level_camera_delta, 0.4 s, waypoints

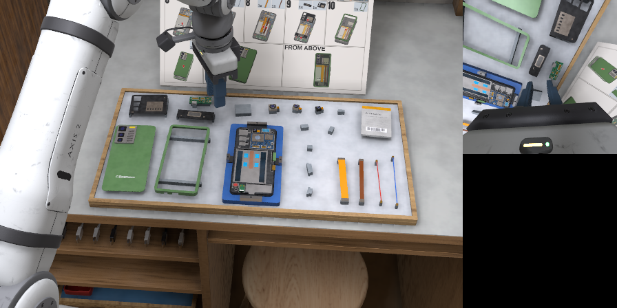R -39 849 973, 0 100 -1, -38 1 93, 28. Base. Camera 912, -1 72 69, 100 1 0

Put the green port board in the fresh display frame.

R474515528500546500500
